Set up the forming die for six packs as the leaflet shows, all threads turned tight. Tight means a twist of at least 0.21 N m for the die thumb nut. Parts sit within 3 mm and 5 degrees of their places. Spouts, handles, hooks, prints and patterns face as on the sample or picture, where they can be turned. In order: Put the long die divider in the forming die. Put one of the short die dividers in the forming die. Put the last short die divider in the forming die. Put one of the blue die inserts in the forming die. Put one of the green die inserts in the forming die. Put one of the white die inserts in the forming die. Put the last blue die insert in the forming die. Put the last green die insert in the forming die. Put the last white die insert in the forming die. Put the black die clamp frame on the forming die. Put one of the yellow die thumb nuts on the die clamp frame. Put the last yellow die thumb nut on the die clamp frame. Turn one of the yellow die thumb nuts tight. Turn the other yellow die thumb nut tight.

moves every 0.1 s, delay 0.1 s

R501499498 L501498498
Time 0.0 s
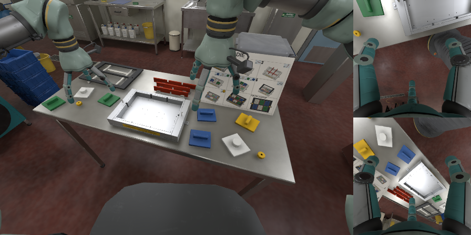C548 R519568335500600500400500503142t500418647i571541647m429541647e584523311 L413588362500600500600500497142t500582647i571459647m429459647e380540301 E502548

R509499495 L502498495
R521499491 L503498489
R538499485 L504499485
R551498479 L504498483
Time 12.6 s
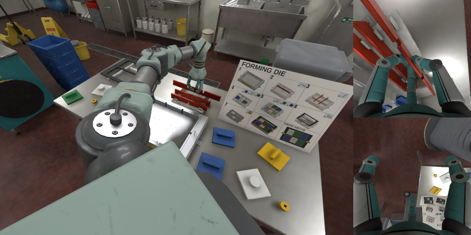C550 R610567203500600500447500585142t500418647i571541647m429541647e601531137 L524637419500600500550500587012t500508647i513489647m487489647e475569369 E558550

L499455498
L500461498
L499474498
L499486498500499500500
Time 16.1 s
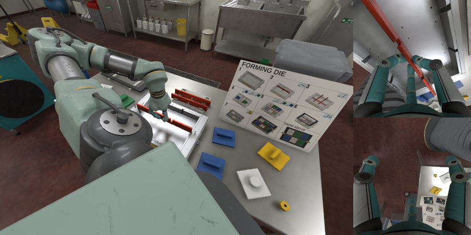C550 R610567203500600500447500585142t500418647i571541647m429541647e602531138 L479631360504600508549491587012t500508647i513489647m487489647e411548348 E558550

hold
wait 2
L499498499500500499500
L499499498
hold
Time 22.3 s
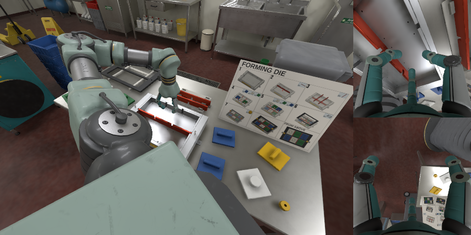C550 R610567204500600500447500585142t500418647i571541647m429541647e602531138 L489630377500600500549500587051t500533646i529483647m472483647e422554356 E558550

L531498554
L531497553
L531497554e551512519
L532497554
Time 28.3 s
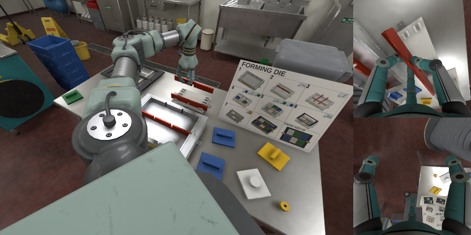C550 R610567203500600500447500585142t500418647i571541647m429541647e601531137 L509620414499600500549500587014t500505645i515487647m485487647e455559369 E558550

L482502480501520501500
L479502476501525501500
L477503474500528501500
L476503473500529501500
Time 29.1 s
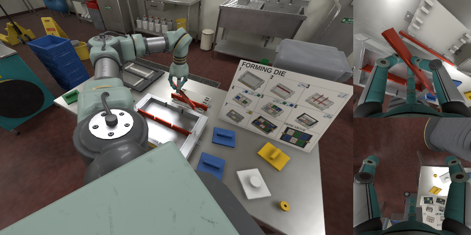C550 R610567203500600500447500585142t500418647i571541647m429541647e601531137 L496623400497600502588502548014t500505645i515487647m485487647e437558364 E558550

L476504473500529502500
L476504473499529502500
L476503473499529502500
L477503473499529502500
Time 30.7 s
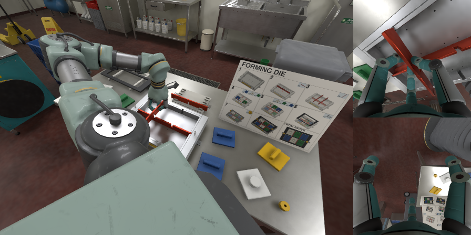C550 R610567203500600500447500585142t500418647i571541647m429541647e602531137 L473633374492600505586509450014t500505645i515487647m485487647e414553351 E558550

hold
L499499499500499501500
hold
L500499499499499501500
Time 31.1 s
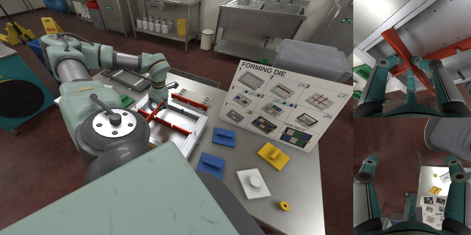C550 R610567203500600500447500585142t500418647i571541647m429541647e602531138 L473633374492600504586509450014t500505645i515487647m485487647e414553351 E558550

hold
L500499499
L499501499
L499503499
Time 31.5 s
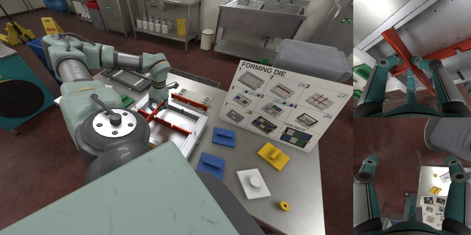C550 R610567203500600500447500585142t500418647i571541647m429541647e602531137 L473633374491600504587509451014t500505645i515487647m485487647e415553351 E558550

L499503499
L499503499
L499503499
hold
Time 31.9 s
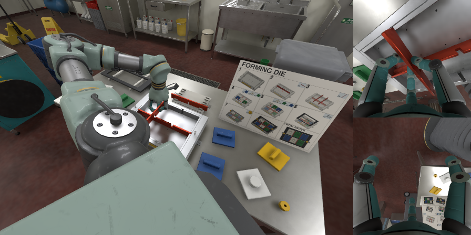C550 R610567203500600500447500585142t500418647i571541647m429541647e602531138 L473635374491600504586509451014t500505645i515487647m485487647e415553352 E558550

hold
L499499499
hold
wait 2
L500504499
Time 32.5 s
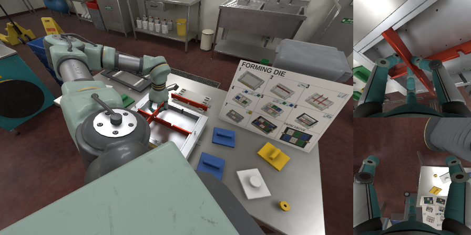C550 R610567203500600500447500585142t500418647i571541647m429541647e602531138 L473636374491600504587509451014t500505645i515487647m485487647e415553352 E558550

L500509499
L500509499
L500505499
L500502500
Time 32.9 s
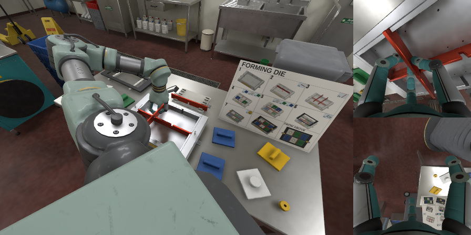C550 R610567203500600500447500585142t500418647i571541647m429541647e602531138 L473638374491600503587510451014t500505645i515487647m485487647e416554352 E558550

L499502500
L498502500
L498502499
L499503498
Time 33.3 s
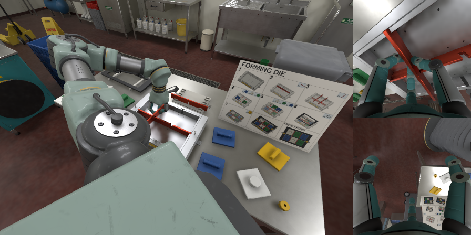C549 R610568204500600500447500585142t500418647i571541647m429541647e602531138 L473639375491600503586510451014t500505645i515487647m486487647e416554353 E558550

L499504498
L499507499
L499510499
L499512500500500500500
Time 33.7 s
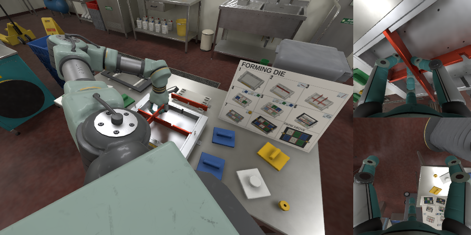C549 R610568204500600500447500585142t500418647i571541647m429541647e602531138 L473639375491600504587510451013t500504644i515487647m486487647e416554353 E558550

L498513500
Lt500499501i502510499m497510500
Lt500500502i501513499m497512500
Lt500500502i500513498m498512500
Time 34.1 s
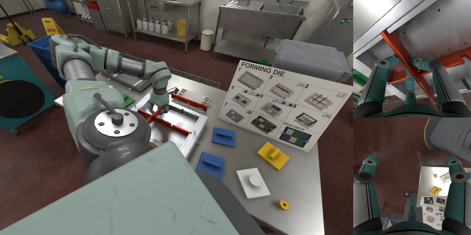C549 R610568204500600500447500585142t500418647i571541647m429541647e602531139 L473641375491599504587510451013t500505645i514486647m487486647e417554354 E558550

L499504499t500497500i499514498m499513499
Lt500492497i499514498m499513499
L500502497t500492496i497505499m501505499
L502502499t500496498i500502499m500502499
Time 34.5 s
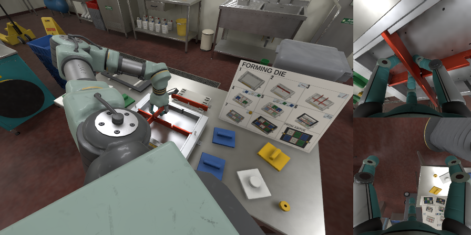C550 R610567204500600500447500585142t500418647i571541647m429541647e602531138 L473642375491599504587510451013t500509648i514490647m486490648e418554353 E558550

L503501501t500500499i501499499m499499499
L503500505498500496500t500503500i503499500m497499500
L502498508497500493500t500504500i504499500m497499500
L501491507498500493500t500505500i505499500m496499500
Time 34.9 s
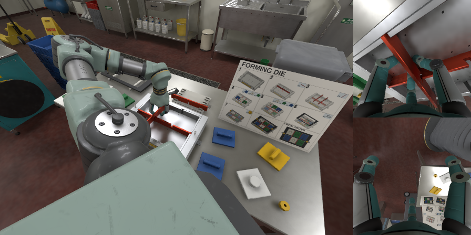C550 R610567204500600500447500585142t500418647i571541647m429541647e602531138 L474643376493600503587508451017t500510647i514487647m484487647e418554354 E558550

L499483503t500515500i512496500m490496500
L499476500t500518499i517493500m485494499
L499474498t500517499i512495500m489496499
L500476498i505499500m495499499
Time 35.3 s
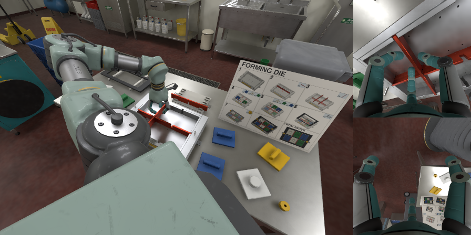C550 R610567203500600500447500585142t500418647i571541647m429541647e602531138 L474637377497600501587503451044t500526647i527483647m474483647e415553352 E558550

L500479499i499502500
L500485499
Li499501500
L499496499
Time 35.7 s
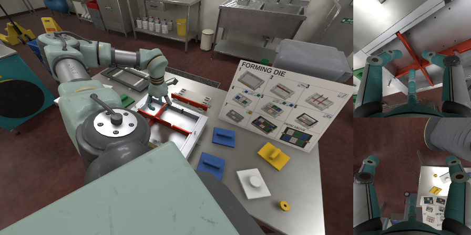C550 R610567203500600500447500585142t500418647i571541647m429541647e602531138 L474631377497600501587503451051t500533646i528483647m471483646e413552350 E558550

hold
hold
L504499503500493500500t500501500i501500500
L509499508500486500500
L516498513500477499500
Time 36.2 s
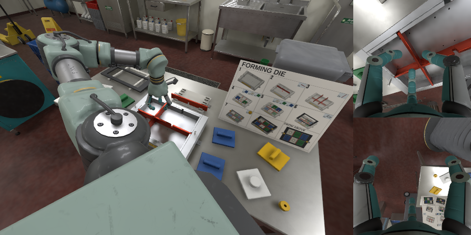C550 R610567203500600500447500585142t500418647i571541647m429541647e602531138 L474631378497600501588503452051t500533646i529483647m471483646e413552350 E558550

L519498516500472499500
L521498518501469499500
L521498519501468499500
L521498519501467499500
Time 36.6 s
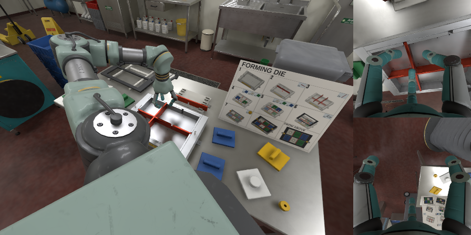C550 R610567204500600500447500585142t500418647i571541647m429541647e602531138 L480630383498600500598502481052t500534646i529483647m471483646e419554355 E558550

L521498519501467499500
L522498519501468499500
L522498519500468499500
L522499518500468499500
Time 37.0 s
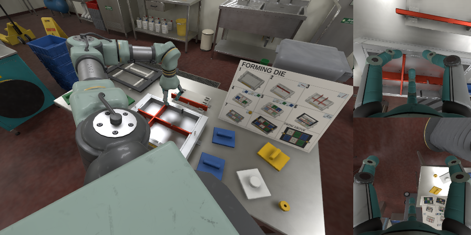C550 R610567203500600500447500585142t500418647i571541647m429541647e602531137 L488630390499600500598501520052t500534646i529483647m471483646e427556359 E558550

L521499518500467500500
L521498518501468500500
L521498519501468500500
L521498518500468499500e526503510
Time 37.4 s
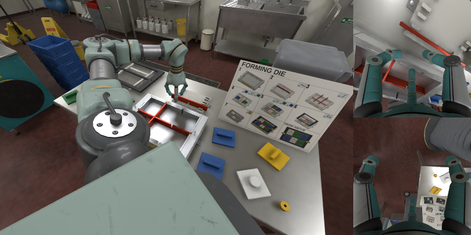C550 R610567203500600500447500585142t500418647i571541647m429541647e601531137 L495630397499600500583501556052t500534646i529483647m471483646e435559363 E558550

L520499518500469499500
L517504514500475499500
L512509510501482500500
L505511504500490500500
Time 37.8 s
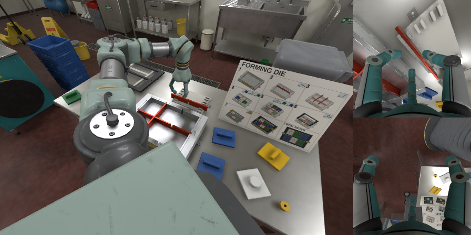C550 R610567203500600500447500585142t500418647i571541647m429541647e601531137 L503631403500600499557500582052t500534646i529483647m471483646e444560366 E558550

L501508501
L500505499
hold
L500501499
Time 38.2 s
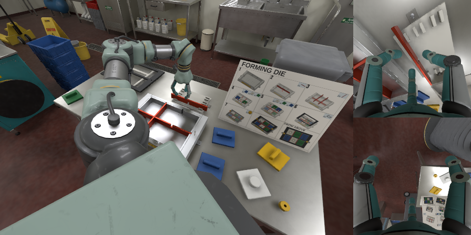C550 R610567203500600500447500585142t500418647i571541647m429541647e601531137 L504634405500600499549501587052t500534646i529483647m471483646e446562367 E558550

hold
hold
L499498499
hold
L499499499501500500500
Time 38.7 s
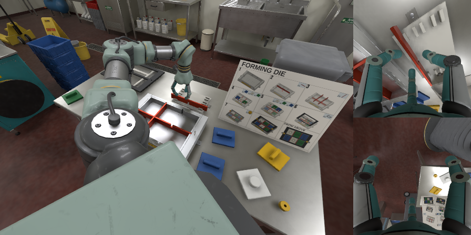C550 R610567203500600500447500585142t500418647i571541647m429541647e601531137 L504635405500600499549501587052t500534646i529483647m471483646e446562367 E558550

L499507499
L499516499
L499521498501500500500
L499520499
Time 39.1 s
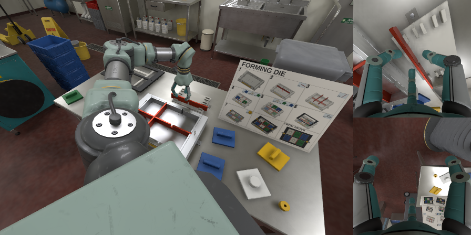C550 R610567203500600500447500585142t500418647i571541647m429541647e601531137 L504638405500600500549500587052t500534646i529483647m471483646e447563367 E558550

L500513499
hold
hold
hold
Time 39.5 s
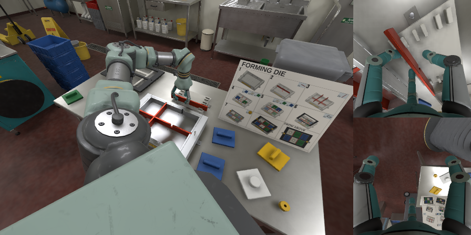C550 R610567203500600500447500585142t500418647i571541647m429541647e601531137 L504643405500600501549499587052t500534646i529483647m471483646e447565367 E558550

Lt500490500i491505500m508505500
Lt500492503i493504502m506504502
Lt500491502i493504501m506504501
Lt500489500i492505499m508505500
Lt500486498i491505498m509505499
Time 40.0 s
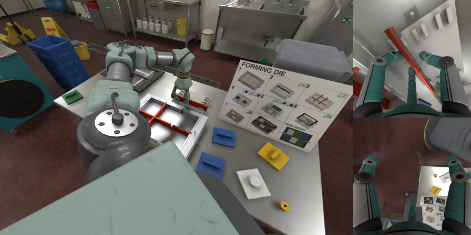C550 R610567203500600500447500585142t500418647i571541647m429541647e601531137 L504643405500600501549499587037t500526649i523487648m477486648e447565367 E558550

Lt500485497i491505498m507504499
Lt500485496i490506498m508505498
Lt500489496i491506497m509506497
Lt500484493i492508497m509508497
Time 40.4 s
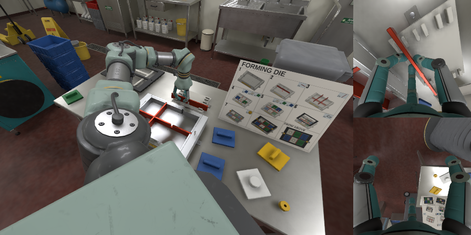C550 R610567203500600500447500585142t500418647i571541647m429541647e601531137 L504643405500600501549499587016t500511647i515490647m484490647e448565367 E558550

Lt500483492i495510496m507509496
Li497511496m505511496
Li501513496m502513495
hold
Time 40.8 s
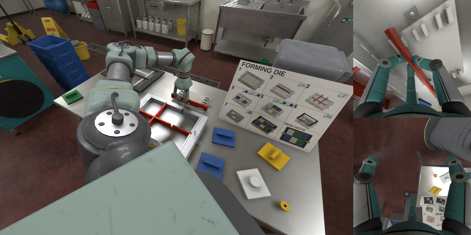C550 R610567203500600500447500585142t500418647i571541647m429541647e601531137 L504643405500600501549499587012t500507647i513489647m487489647e447565367 E558550

L499498499
L499492499
L499485499
L499474499
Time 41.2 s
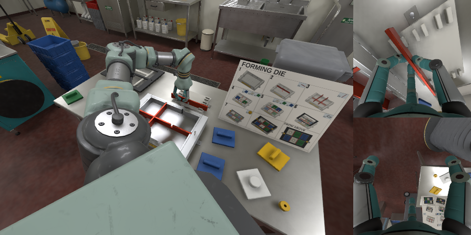C550 R610567203500600500447500585142t500418647i571541647m429541647e601531137 L504643405500600501549499587012t500508647i513489647m487489647e447564367 E558550

L500466499
L500458499
L500455498
L500456498
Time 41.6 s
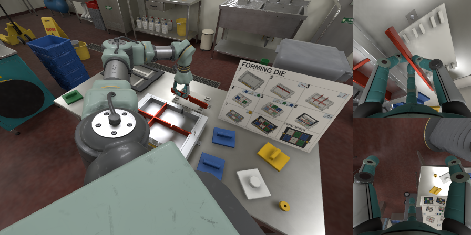C550 R610567203500600500447500585142t500418647i571541647m429541647e601531137 L504633405500600501549499587012t500508647i513490646m487490646e446561366 E558550

L499462499
L499474499
hold
hold
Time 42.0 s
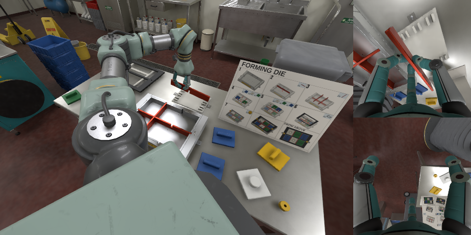C550 R610567203500600500447500585142t500418647i571541647m429541647e601531137 L504620405500600501549499587012t500508647i514490646m487490646e444558366 E558550

hold
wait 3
L501498498
hold
hold
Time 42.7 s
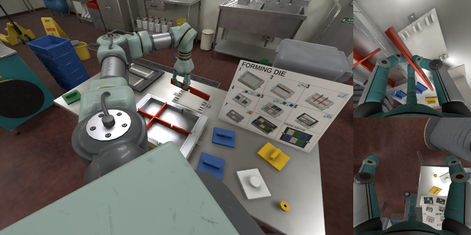C550 R610567203500600500447500585142t500418647i571541647m429541647e601531137 L504619405500600501550499587012t500508647i514490646m487490646e444558366 E558550

hold
L499498499
hold
L498498496500504500500
L497499490499509500500
L496500483499516499500
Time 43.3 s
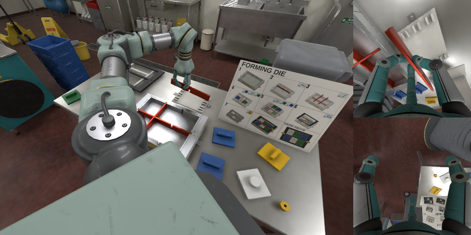C550 R610567203500600500447500585142t500418647i571541647m429541647e601531137 L504620405500600501550499586012t500508647i513490646m487490646e445558366 E558550

L494501477498522499500
L493502473498527499500
L493502472498529499500
L493502472498529499500
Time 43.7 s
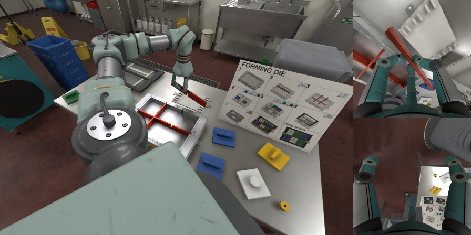C550 R610567203500600500447500585142t500418647i571541647m429541647e601531137 L503620398500600499569500572012t500508647i514490646m487490646e440558365 E558550

L493502472498529499500
L493502472498529499500
L493502472498528498500
L493502472498528498500
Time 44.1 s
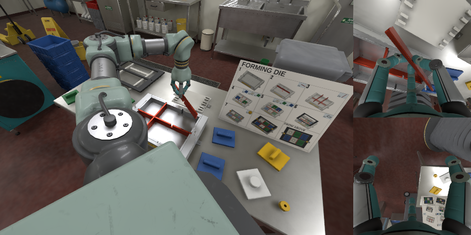C550 R610567203500600500447500585142t500418647i571541647m429541647e601531137 L500622389501600497590501544012t500508647i514490646m487490646e435557363 E558550

L493502471498528498500
L493503471498529498500
L493503472499529498500
L493502472499529498500
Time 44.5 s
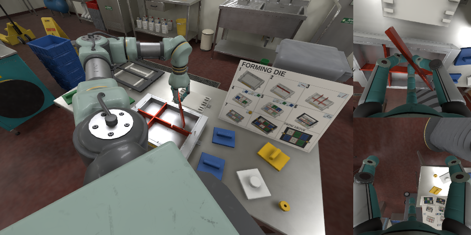C550 R610567203500600500447500585142t500418647i571541647m429541647e601531137 L498623379501600495599499511012t500508647i514490646m487490646e431557361 E558550

L493502472498528498500
L493502472498528497500
L493502472498528497500
L493505475499525497500
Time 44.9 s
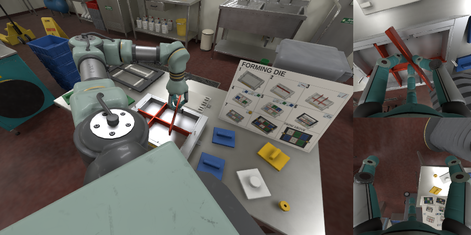C550 R610567203500600500447500585142t500418647i571541647m429541647e601531137 L496625370502600492597496476012t500508647i514490646m487490646e427556359 E558550

L494510481499519498500
L496513488499512499500
L498511494
L499507497
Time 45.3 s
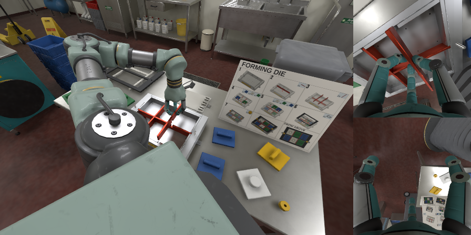C550 R610567203500600500447500585142t500418647i571541647m429541647e602531138 L494628363503600491588493453012t500508647i514490646m487490646e424556358 E558550

L500503499
L500501499
hold
hold
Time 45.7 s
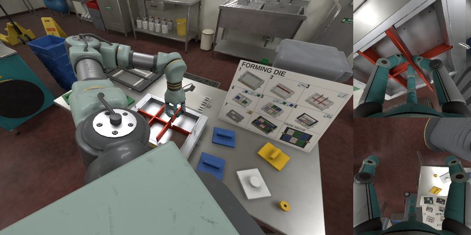C550 R610567203500600500447500585142t500418647i571541647m429541647e601531137 L494631362502600491587493451012t500508647i514490646m487490646e425556358 E558550

hold
L500498499499499500500
L500499499498499501500
hold
hold
